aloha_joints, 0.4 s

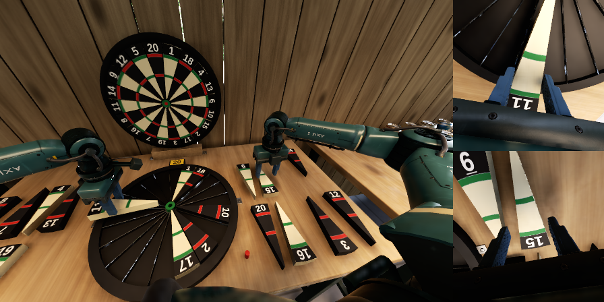R joints 83 62 -87 101 -94 88 49, 456 -319 865, 0 0 -100, -16 -99 0, 57. L joints 96 39 -101 97 -89 86 -42, 482 186 884, 2 9 -100, -99 17 0, 42. Torso joints 330. Base. Camera 112 -30 1274, 76 -28 -58, -34 -94 0
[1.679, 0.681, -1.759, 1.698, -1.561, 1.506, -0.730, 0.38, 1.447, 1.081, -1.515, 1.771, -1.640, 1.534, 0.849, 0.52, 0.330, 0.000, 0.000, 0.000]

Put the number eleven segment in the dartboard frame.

[1.626, 0.651, -1.780, 1.690, -1.606, 1.461, -0.689, 0.32, 1.398, 1.075, -1.533, 1.759, -1.674, 1.480, 0.846, 0.52, 0.330, 0.000, 0.000, 0.000]
